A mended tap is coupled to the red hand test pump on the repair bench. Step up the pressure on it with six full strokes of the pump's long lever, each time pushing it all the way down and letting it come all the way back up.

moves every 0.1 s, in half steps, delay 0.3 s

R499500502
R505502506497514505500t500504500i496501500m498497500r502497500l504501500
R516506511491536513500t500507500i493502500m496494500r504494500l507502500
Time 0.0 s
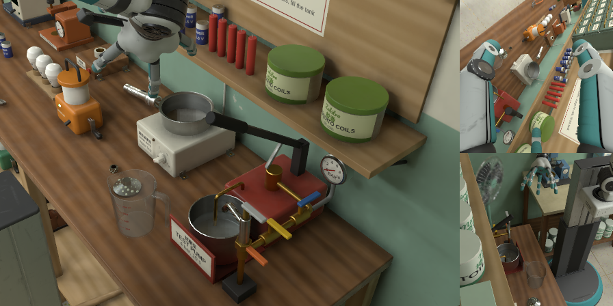C539 R466614471477563574582471550158t500410647i585472647m553573647r447573647l415472647e391539392

R526510518486550517500t500510500i491503500m494492500r506492500l509503500
R533514523485556519500t500510500i491503500m494492500r506492500l509503500
R536516525486558520500t500508500i490503500m494492500r506492500l510503500
R537516523486560520500t500506500i490503500m494492500r506492500l510503500
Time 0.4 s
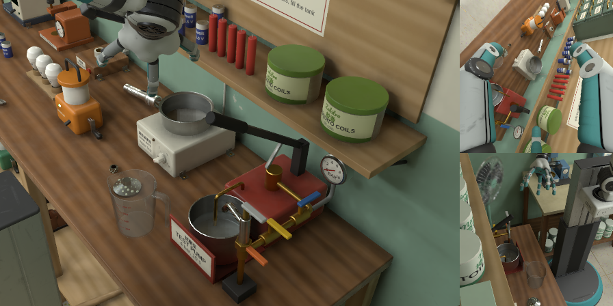C539 R469615472486565574591479536152t500416647i580474647m550568647r451568647l420474647e390539391

R539516524485560519500t500505500i490504500m494491500r506491500l510504500
R538518526484558520500t500506500i490504500m494491500r506491500l510504500
R536518525485556519500t500507500i490504500m494491500r506491500l510504500
R535518524486556517500t500507500i489503500m493491500r507491500l511503500
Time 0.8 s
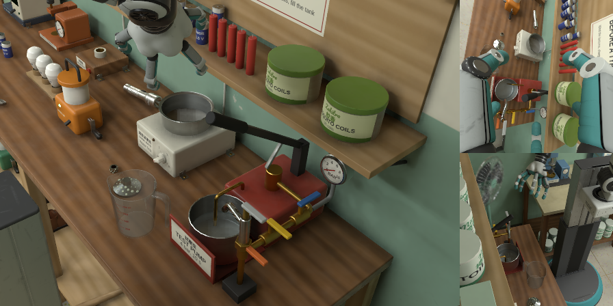C539 R478619477506573568600496495128t500426647i568478647m542558647r458558647l432478647e388539391

R533520523488556518500t500508500i489503500m493491500r507491500l511503500
R533520523488554518500t500508500i489503500m493491500r507491500l511503500
R533520523486554520500t500509500i489504500m493491500r507491500l511504500
R531522522486556520500t500508500i489504500m493491500r507491500l511504500
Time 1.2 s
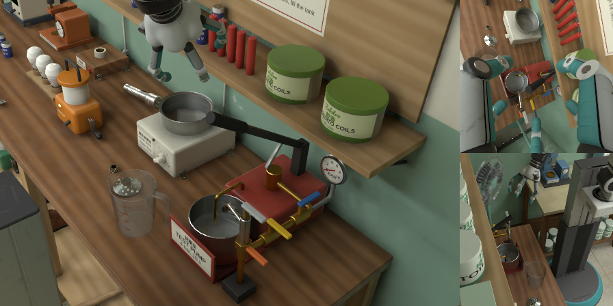C539 R486623482521582553589507455105t500435647i555482647m534547647r466547647l445482647e393539394

R531524522486556517500t500509500i495502500m497495500r503495500l505502500
R526522518487550515500t500510500i495502500m497495500r503495500l505502500
R521518515490540515500t500511500
R510510507494522508500t500502499i496501499m498497499r502497499l504501499
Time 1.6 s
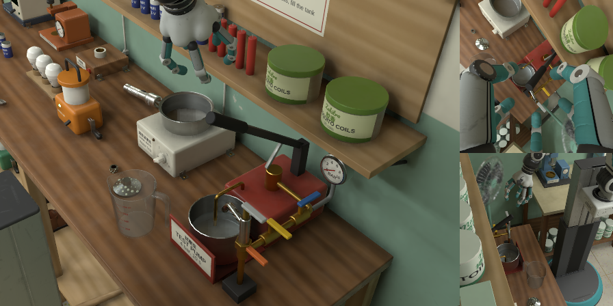C539 R493628485526589537566512426083t500444647i544486647m527538647r473538647l456486647e402541401

R502502501499508502500t500507498i488504497m493490497r507490497l512504497
Rt500503500i499500500m499500500r501500500l501500500
Rt500503500i498500500m498498500r502498500l502501500
Rt500501501i505498501m503504501r497504501l495498501
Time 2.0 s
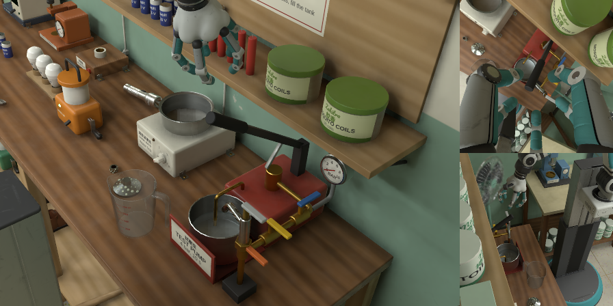C539 R498632489525594522541510409068t500455647i538488647m524532647r476532647l462488647e409543409

hold
R496498499
hold
hold
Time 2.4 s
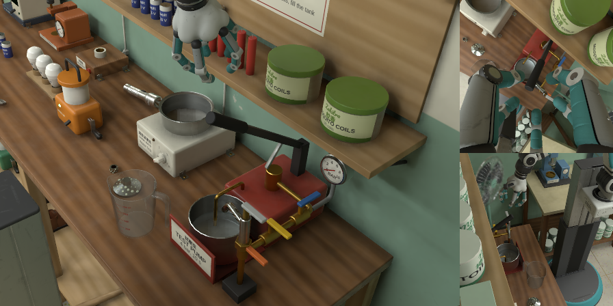C539 R498632488526594522541511409062t500459647i536488646m522531646r478531646l464488646e409543409

hold
R512512508t500503500i498501500m499499500r501499500l502501500
R526528515501500498500t500506500i495502500m497496500r503496500l505502500
R534542521t500509500i492503500m495493500r505493500l508503500
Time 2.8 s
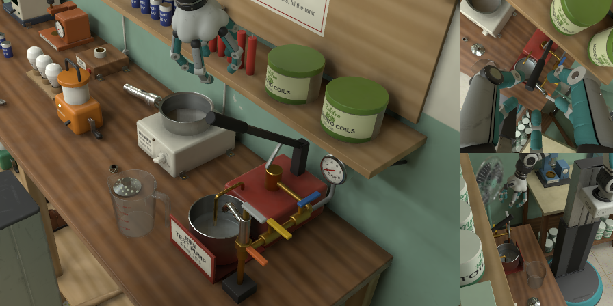C539 R498632488526594522541511409064t500459647i538488646m524532646r476532646l462488646e409543409

R536548522t500510500i490503500m494491500r506491500l510503500
R536552522501502498500t500511500i489503500m493491500r507491500l511503500
R531556519502502497500t500511500i489504500m493490500r507490500l511503500
R524558514t500511500i489504500m493490500r507490500l511504500
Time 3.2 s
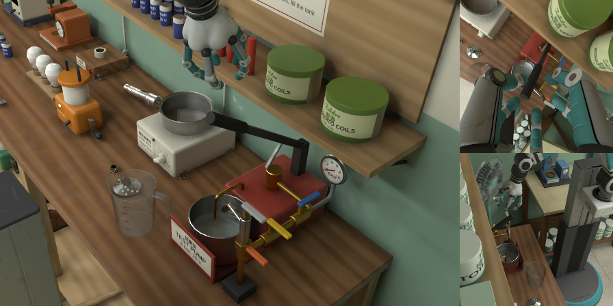C539 R504639492526594523541511409052t500467647i532490647m520528647r480528647l468490647e414546413

R516562509502500497500t500504498i496501498m497496498r503497498l504502498
R506560502t500511495i486504493m491488493r509488493l514505493
R495556494t500503500i498501500m498498500r502498500l502501500
R480554484i499500502l501500502
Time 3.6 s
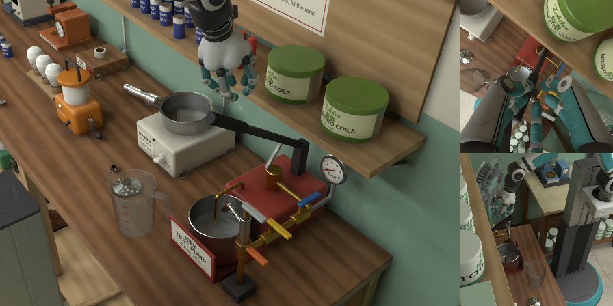C539 R511651496527593523540511409025t500480647i520494647m512517647r488517647l480493647e422551420

R468556473t500497501i504499502m502503502r498503502l496499502
R461568468500500500500t500508496i489503494m494491494r506491494l511503494
R458584466498500503500t500515492i480506488m488483488r510484489l520506488
R461596468i482506489m489484489r509484490l518506489
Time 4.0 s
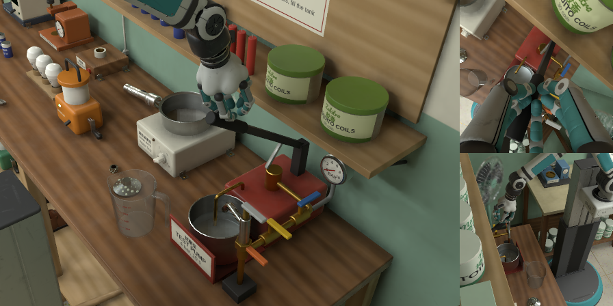C539 R509664494528593524540511409016t500484646i516495646m509513646r492513645l484495646e425553422

R466598472498500503500t500506496i490504494m493492494r505492495l509503494
R470602477498502503500t500493503i507499504m504506504r494506505l493498504
R476602481498502503500r493506505
R482600488498500503500
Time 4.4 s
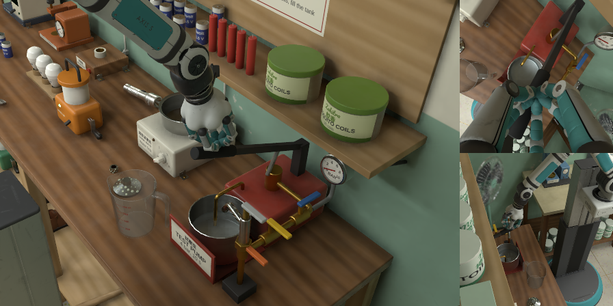C539 R501683487527594523540511409002t500490643i509496642m507507643r496507641l491497642e427554424

R487592491r494505504l495500503
R492568494497500501500r493506505l495500504
R495538497r493507505l494500504
R497502498500500500500r493508505
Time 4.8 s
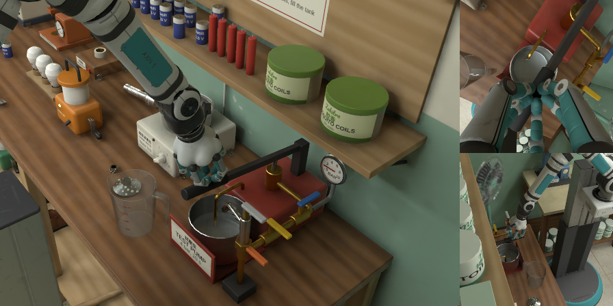C539 R497704484524595521539510409013t500484646i515495646m510512646r494509643l488495644e434562430

R499476497m499500500
R506440502501500498500t500501500i500500501r492510506l497502501
R510408507502500497500r493510505
R515394510502500497500i499500500r495510505l501500499
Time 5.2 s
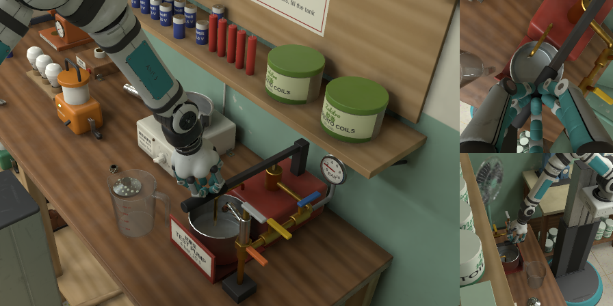C539 R496709484524595520539510408014t500483646i516495646m511513646r493509644l484494648e437566433

R519394515502500497500l502500498
R526394523502500497500
R532396527502500497500r497504502
R536400532502500497500r499501501
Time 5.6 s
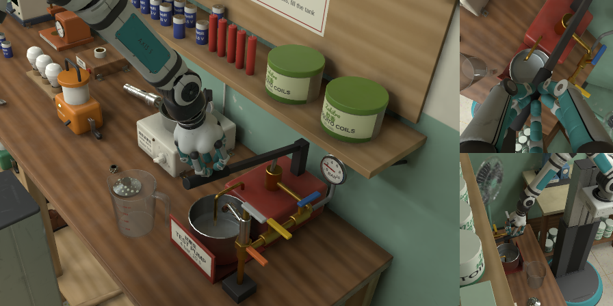C539 R498694485526594522539510409018t500484646i516495647m510513646r489515647l482495648e430558427

R538408533
R534426531503500499500r500498499
R524452521r500496499
R499496502r500495498
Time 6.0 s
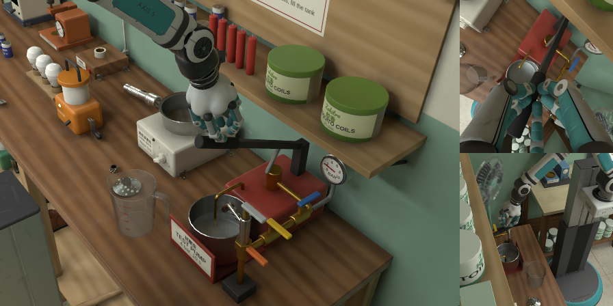C539 R506670491528593523540511409021t500484646i515495647m510513646r488520650l484495646e425553422

R475536483r500495498
R461566468500500500500r500497498
R456586465496500502500r496497500l500500501
R458598466
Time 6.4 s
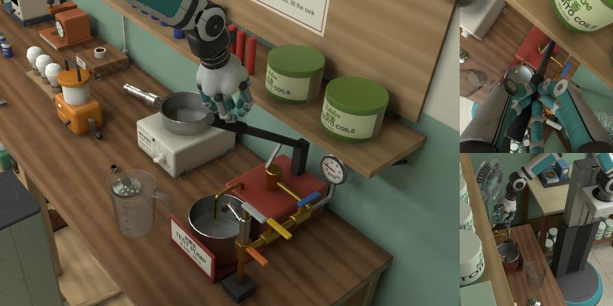C539 R509664494528593524540512409017t500484646i515495647m510513646r492516647l484495646e425553422

R462604471498500503500
R468608476498500503500r493499502l498502501
R475608480498500503500l497503501
R480604486498500503500r491499503
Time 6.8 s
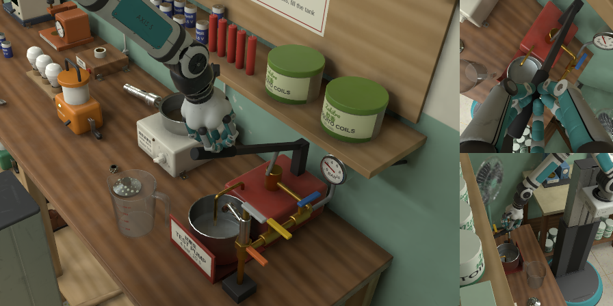C539 R501682487527594523540511409015t500484646i515495647m510513646r495513645l487493646e426554424

R485596490498500503500r490499503l496503501
R490572493
R493544495499500502500r489500503l496504501
R494506498r488501503
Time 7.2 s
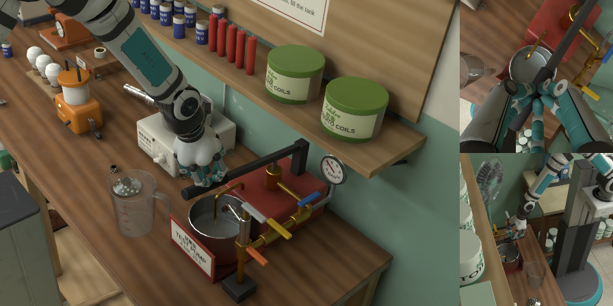C539 R497704484525595521539510409014t500484646i515495647m510513646r495512645l486494646e434562430

R497480501r486503505
R501444503501500498500r486504505l496505501
R507412507502500497500r491505504l498503501
R510398510502500497500r493504504l502500500
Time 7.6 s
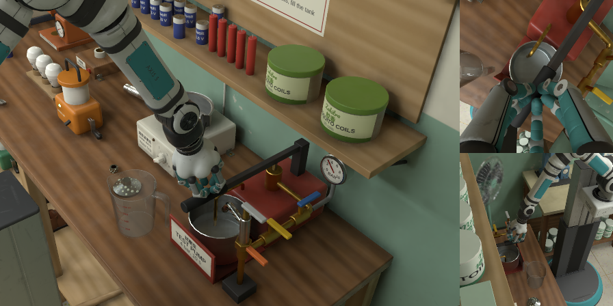C539 R496710483524595521539510409013t500484646i515495647m510513646r494510644l485493646e437566433

R517394514502500497500l503498499
R525394520502500497500r498505503
R531398526r500505502l502499499
R537402531502500497500r502504501
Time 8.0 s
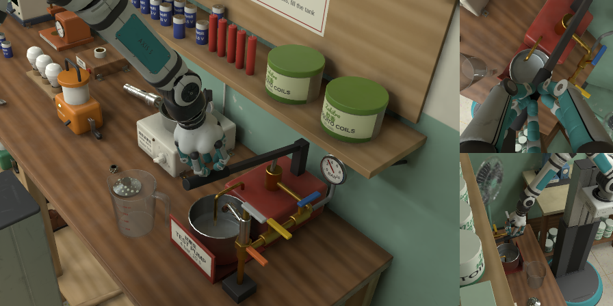C539 R498694485526594522540510409018t500484646i515495647m510513646r484511647l481497648e431558427

R538410533r500502500
R533426530r501502499
R524452521501500498500r502502499
R502496501r502501499
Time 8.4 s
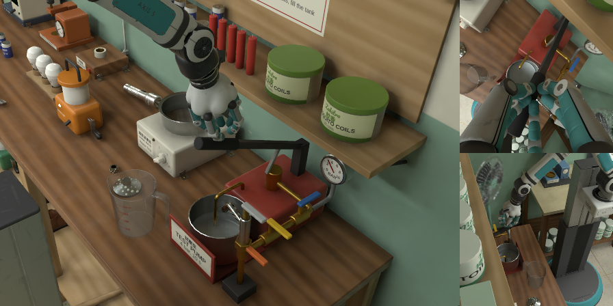C539 R506670491528593523540511409019t500484646i515495647m510513646r485514649l484495647e425553422

R476538481500500500500r502501500
R461568468499500502500r500499500
R455588464498500503500
R456602465498500503500r495500502l498502501
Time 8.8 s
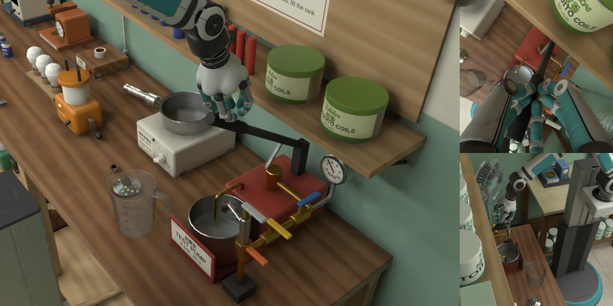C539 R510663495528593524540511409017t500484646i515495647m510513646r490515647l484495647e425553422

R463606469498500503500r494500503l497503501
R468608476498500503500r493501503l496503501
R475610480498500503500r492501503l495504501
R480608486497500505500r491501503
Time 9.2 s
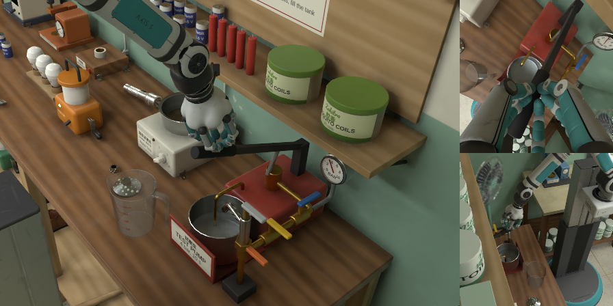C539 R501682487527594523540511409015t500484646i515495647m510513646r496514645l487493646e426554423

R485600490r490501504l495505502
R490576493r489501504
R491548496r488501504
R492526497r487501504l496505501
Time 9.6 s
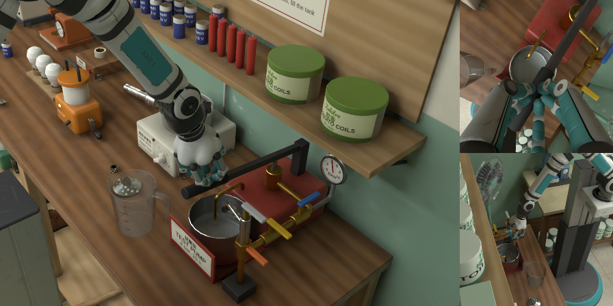C539 R497703484525595521539510409015t500484646i515495647m510513646r496514645l486493646e434562430

Rr486502505l495506501
Rr484503506l494507502
Rr483503506l493508502
R496514499r482504507
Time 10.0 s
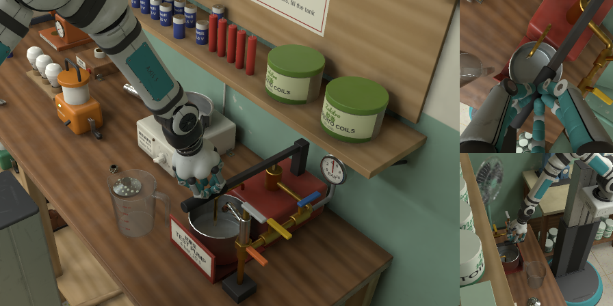C539 R496710483525595521540510409014t500484646i515495647m511513647r497513644l487493646e438567433

R496500499r481504507l493509502
R497480501r480504507l493509502
R499446502500500500500r480503505
R505414506501500498500r486503503l500501500
R510398510502500497500r491500501l503498499
R516396516502500497500r494499501l504498499
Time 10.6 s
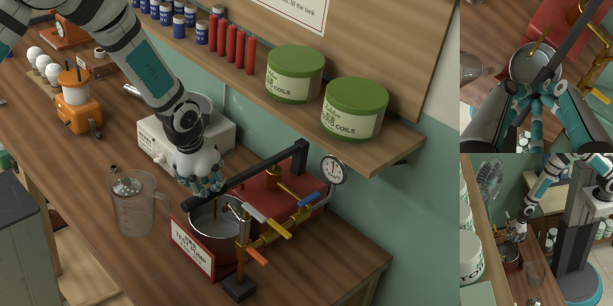C539 R497708484524595521539510409017t500484646i515495647m510513647r488513648l481499647e436565432

R523396523502500497500r497498500l504496499
R530398528r500498499
R534404531504500498500r503499499
R538410533r504500499
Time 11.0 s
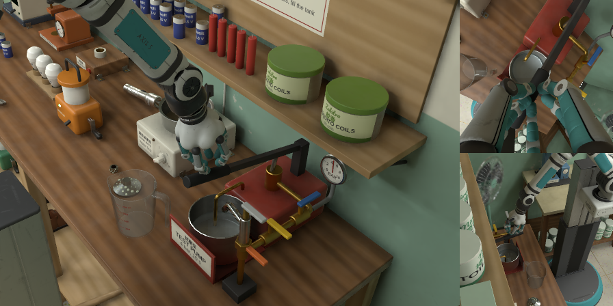C539 R499688486526594522540510409023t500484646i515495647m510513647r478514650l482499647e429556425

R534428528501500498500r504500499
R524454521r504500499
R499498502r504500500
R475536480r504501500
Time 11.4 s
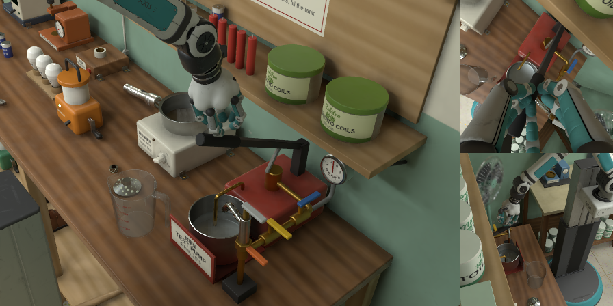C539 R507667492528593524540512409020t500484646i515495647m510513647r481511648l484495647e425553422

R459570467r502503501
R453594463498500503500r496506503
R456608465l497502501
R463612469497500505500r491508505
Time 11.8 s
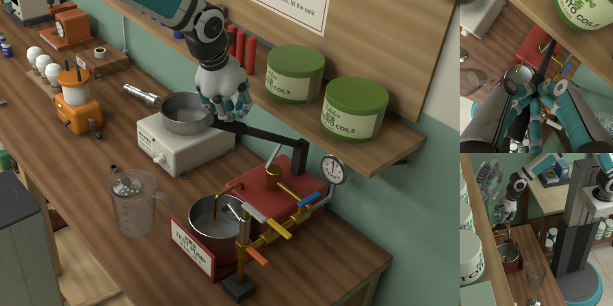C539 R509664494528593524540511409014t500484646i515495647m510513647r491510645l484495647e425553422

R469614474m499500500r489508506l495503502
R476616479496500502500r488509507
R483612483496500502500r487509507l494504502
R486604488498500503500r487510507
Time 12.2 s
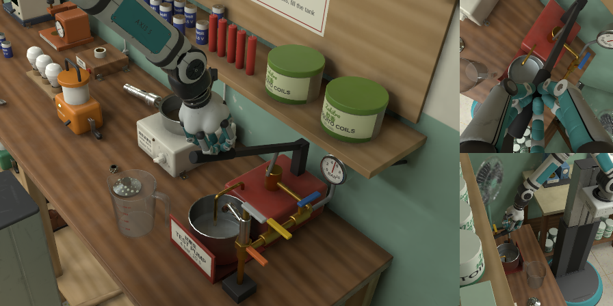C539 R500685487526594523540511409012t500484646i515495647m510513647r497509643l488493645e428556425

R491580492r486510508l494505502
R493550493r485511508
R495510494r485512508l495505502
R498484496r484515509l494506502
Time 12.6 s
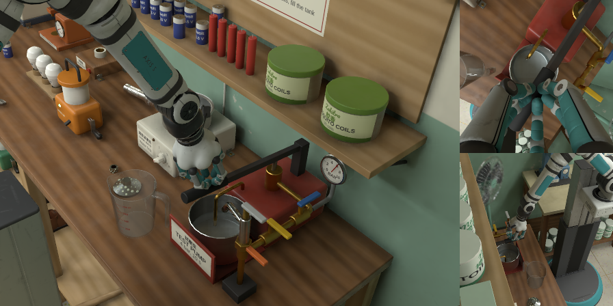C539 R497706484525595521540510409013t500484646i515495647m510513647r495510643l486493646e436565432

R503448499r484516509l495506501
R506414502501500498500r489514507l500501500
R512396508502500497500l503497499
R514394515502500497500r498504502l504496499
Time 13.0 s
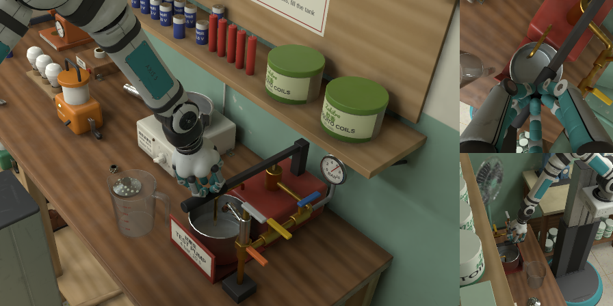C539 R496709484524595521540510409014t500484646i515495647m510513647r491509645l483495647e437566432

R523394523502500497500r501499499
R528396529502500497500r502494498
R533402533502500497500r504492497
R537410535504500498500r504490496
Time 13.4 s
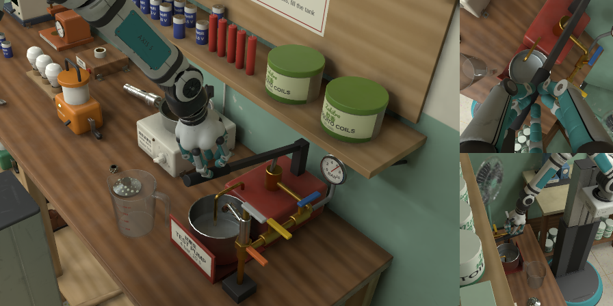C539 R499688485526594522540510409026t500484646i515495647m510513647r482525653l483496647e429557425

R533428533r504489495
R523454523r503488495
R498498503r502487495
R475538483r502494498
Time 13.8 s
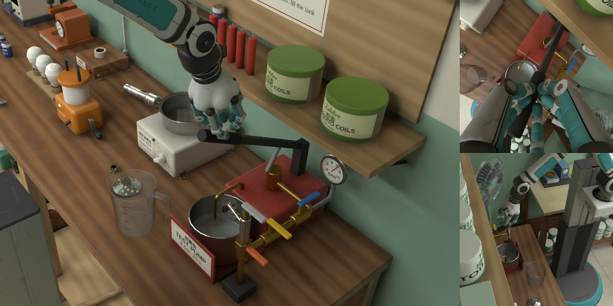C539 R506670491528593523540511409024t500484646i515495647m510513647r485523651l484495647e425553422

R460570470499502502500r499500501
R453594463r494503504
R455610464497500505500r491505505l496503501
R461614468r489506506
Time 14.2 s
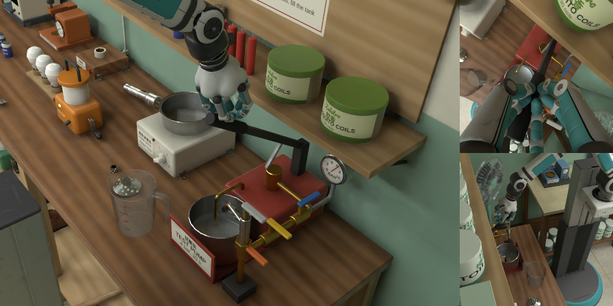C539 R508665493528593524540512409012t500484646i515495647m510513647r496509643l486493646e425553422

R469618474495500504500r487507507l495504502
R473618479r486508507l494504502
R481614485498500503500r484509508l494505503
R486606488498500503500r483509508l493506502
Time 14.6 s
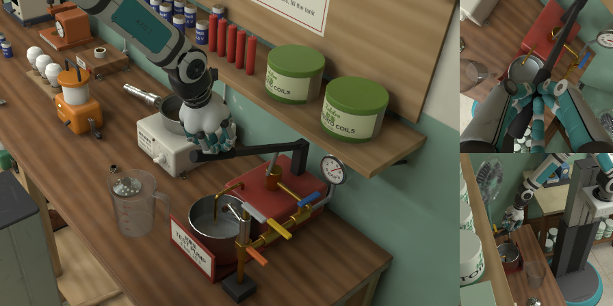C539 R500685487527594523540511409012t500484646i515495647m511514647r498509642l488492645e428555425

R490582493r482510508l493506502
R492554494r482511509l494507502
R495514494r483514509l494507502
R498486496r482516510
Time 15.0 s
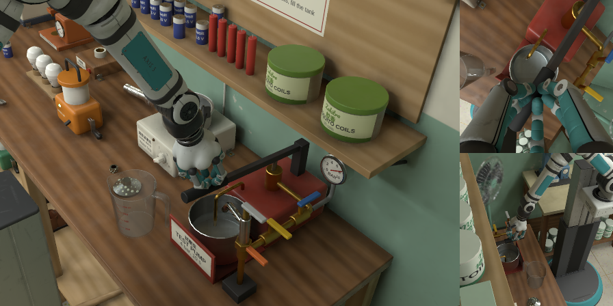C539 R497706484525595521539510409013t500484646i515495647m510514647r496509643l486492646e436564432

R503450499r482516510l494507502
R506414502501500498500r486515507l499502500
R512394508502500497500r491509504l504497499
R517392514502500497500r496504501l505496498
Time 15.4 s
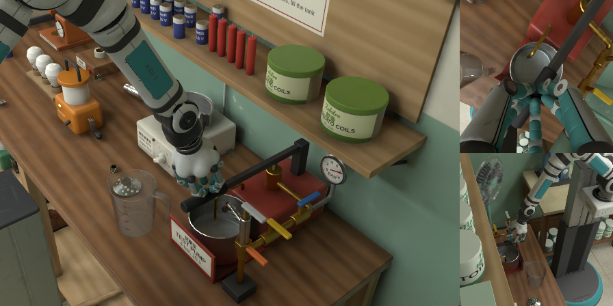C539 R496709484524595521539510409016t500484646i515495647m510513647r489510646l482497648e437566433

R524396521502500497500r499501500l504497499
R531398526502500497500r502498499l502498499
R536400532502500497500r504497498
R539408534504500498500r506496497
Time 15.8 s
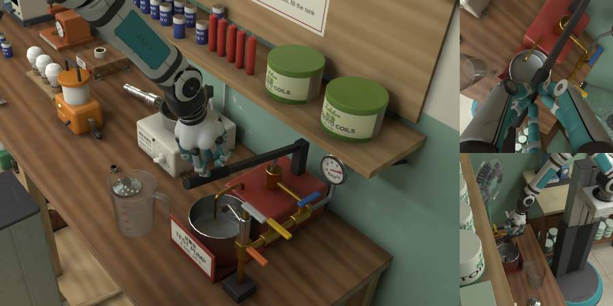C539 R498691485526594522539510409026t500484646i515495647m510513647r478521652l482497648e429557426

R534426531r506496497
R524454521501500498500r506497498
R499498502r505497498
R475538480500500500500r503497499
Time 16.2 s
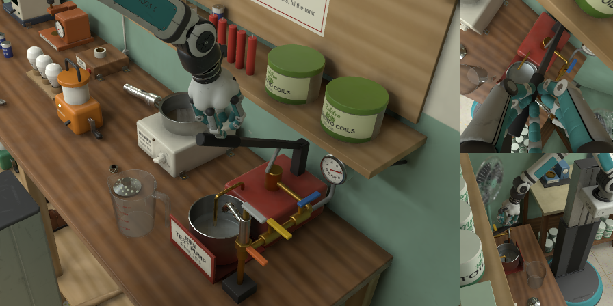C539 R507667492528593524540511409022t500484646i515495647m510513647r483518649l485495646e425553422

R459568467499500502500
R453594463498500503500r495501502
R455612464497500505500r490501504l495503502
R461616468497500505500r487501505l494503503
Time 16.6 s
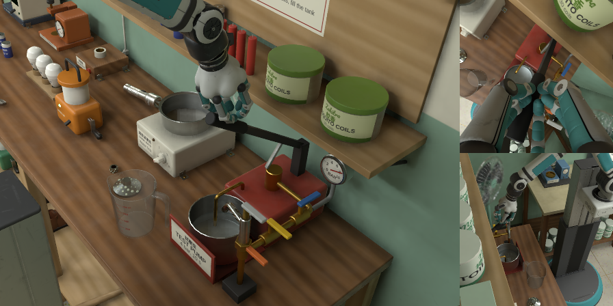C539 R508665494529593524540512409015t500484646i515495647m510513647r497514644l487492645e425553422

R467620475495500504500r486501505
R473622479495500504500r485502506l493504503
R479618485497500505500r484502506l493505503
R485608490497500505500r482503506l492505503
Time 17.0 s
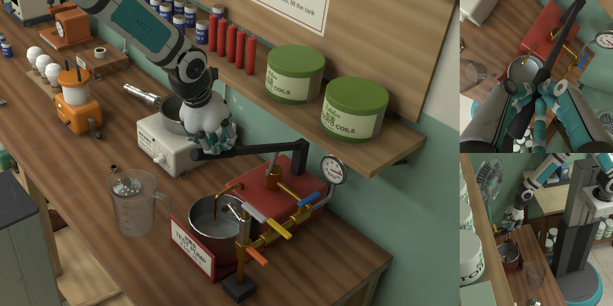C539 R501681487527593523540511409015t500484646i515495647m512513647r500513643l489491644e428555424

R489584495r483504507l492506503
R491558496r482505507l492507503
R492534497r481505507l493508503
Rr480506508l492508503
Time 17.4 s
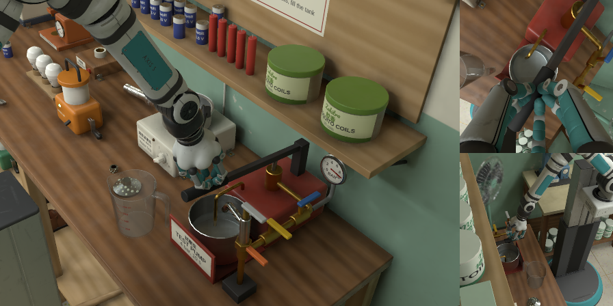C539 R497706484525595521539510409015t500484647i515495647m511513647r498512643l487490646e436564432

Rr478506509l492509503
Rr477507509
R494522498r476507509l491510503
R494508498r475508509l491511503
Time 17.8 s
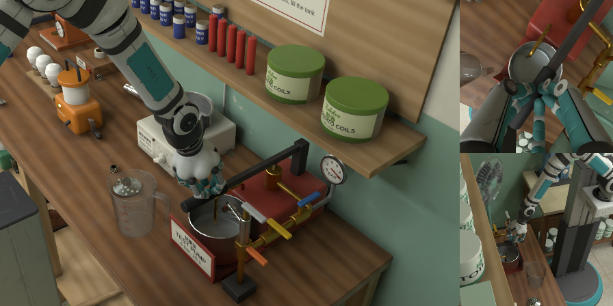C539 R497710483525595521539510409015t500484646i515495647m511514647r498512643l487491646e438567433

R496486499r473508509
R497450501500500500500r473507508l492512501
R502418504r478506505l496508499
R510398510504500498500r489502502l504497498
R517394514504500498500r496500500l507493498
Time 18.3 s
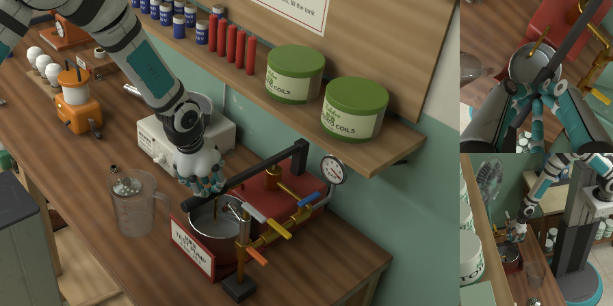C539 R497708484524595520539510409017t500484646i515495647m510513647r490514648l481496649e437566432

R524394521502500497500r501498499l506493499
R530396528502500497500r505497498
R533402533502500497500r507496497
R538408533502500497500r507496497
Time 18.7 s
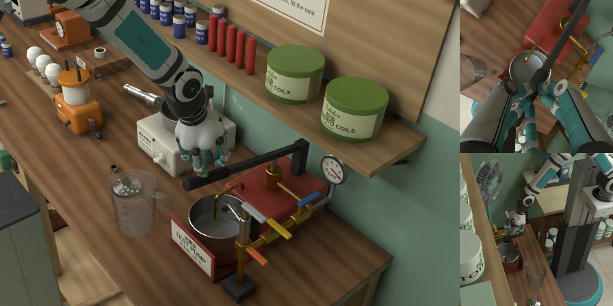C539 R499688486526594522540511409028t500484646i515495647m510513647r472518652l481499648e429557426

R538424533r507497498
R532436527t500498500i502499500m501501500r505500498l499499499
R519434518t500494501i505498500m503504500r501504499l495498500
R504420505t500491500i508497500m505507500r498508499l492497500
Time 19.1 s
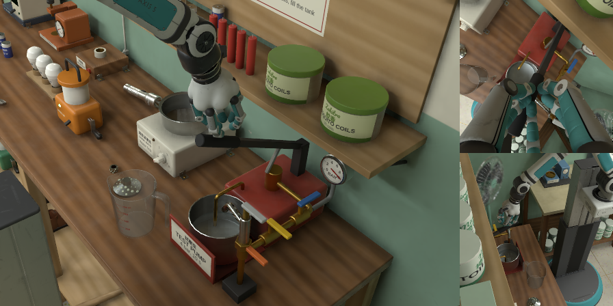C539 R507667492528593524540511409021t500484646i515495647m510513647r481513649l484495647e425553422

R488406492t500490500i510497500m506509500r497510500l490496500
R476402481499500502500t500489500i511496500m507510500r496511500l489496500
R466408472498500503500t500489500i512496500m507510500r495510500l489496500
R461420466498500503500t500489500i512496500m507510500r494510500l488496500
